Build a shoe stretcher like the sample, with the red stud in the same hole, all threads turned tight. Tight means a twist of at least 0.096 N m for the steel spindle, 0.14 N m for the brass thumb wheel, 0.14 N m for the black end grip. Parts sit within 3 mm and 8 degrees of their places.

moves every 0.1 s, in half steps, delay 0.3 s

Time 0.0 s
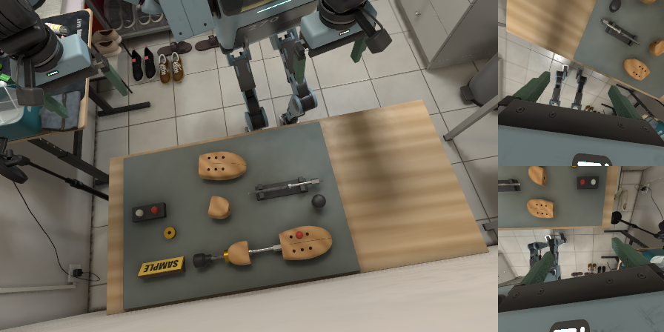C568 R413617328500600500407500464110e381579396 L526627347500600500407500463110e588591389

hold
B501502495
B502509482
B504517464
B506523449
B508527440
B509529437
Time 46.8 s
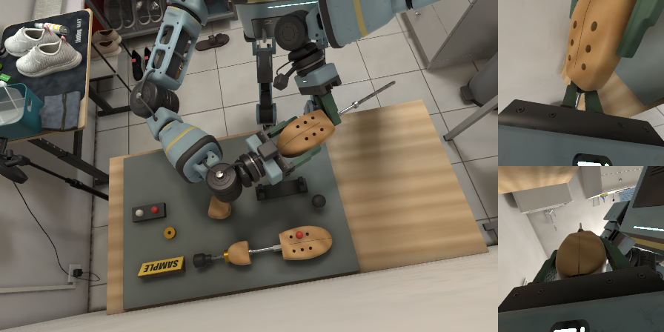C568 R517654324586500551449501586077e421660355 L534657332540562432468579553015e580587364

R501500498593502559500
R501500498593502559500e494462495
R501500498593502559500
R501502498591502560500
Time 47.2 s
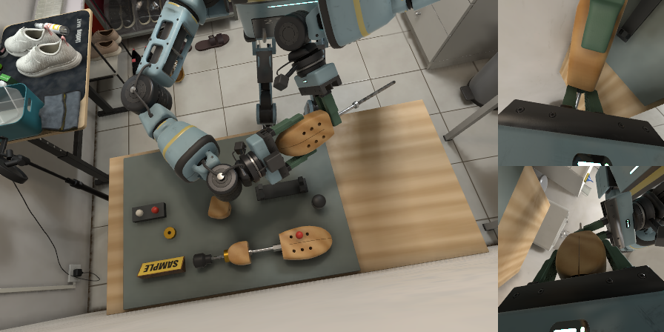C568 R517653325586499552469420551077e419653353 L534657332541562433468579552015e580587364

R501502498591502560500
R501502498592502558500e501460494
R501504498593502559500
R500502500593500559500
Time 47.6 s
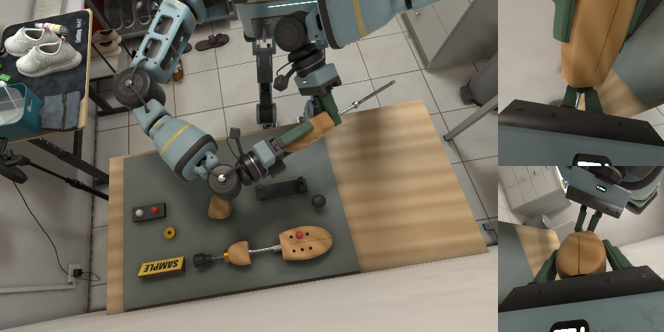C568 R518653325586499551509402482077e419646352 L534657332541562433467579552015e580587364

R498502499592500558500
R498504499593500559500e510460494
R500504500593500559500
R500504500593498559500
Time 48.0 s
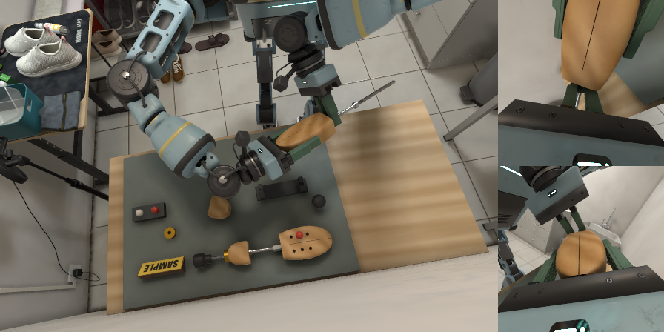C568 R518653324586499550543449425077e419638351 L534657332542562433468579553015e579587364

R498502499593498559500
R497504501593500559500e515462497
R497504501594500557500
R499502502594500557500
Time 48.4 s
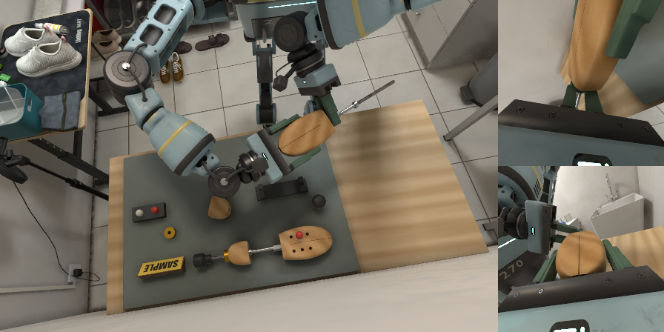C568 R518653324587499550549520415077e421630350 L534657332541562433468578553015e579587364

R497502501594498557500
R497500501587498553500e521466499
R497500501553500534500
R500502500519500512500
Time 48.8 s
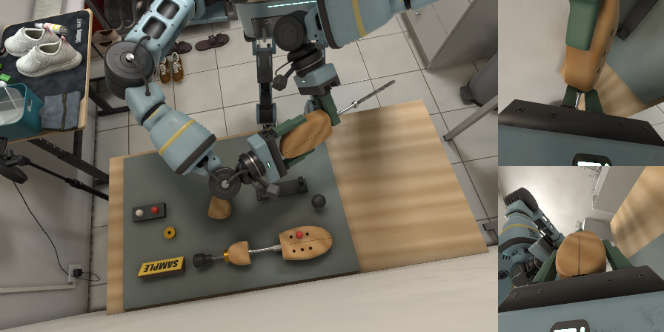C568 R518653324587499550521591464077e424623350 L533657332541562433469578554015e579587364

hold
hold
R497500501498500499519
hold
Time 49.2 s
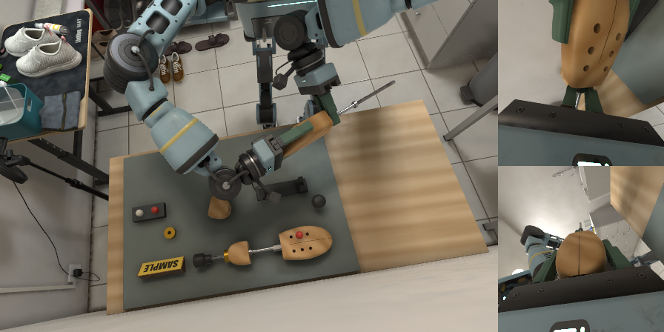C568 R518653324586500550497600506077e427618349 L533657332540562433469578554015e579587364

hold
hold
R500500500493500496500
R502500501460500477500
